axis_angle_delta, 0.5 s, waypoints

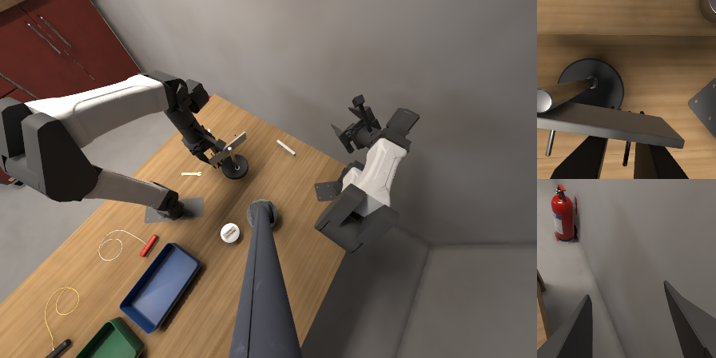R 284 -314 116, 81 16 -56, 45 -77 44, 75. L 172 124 98, -26 -19 -95, -61 79 1, 26. Camera -105 -7 619, 36 -5 -93, -13 -99 0

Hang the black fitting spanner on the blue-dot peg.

left position: 0.3 0.2 0.0; rotation: -0.79 -0.57 -0.20 0.7; gripper: 0.0
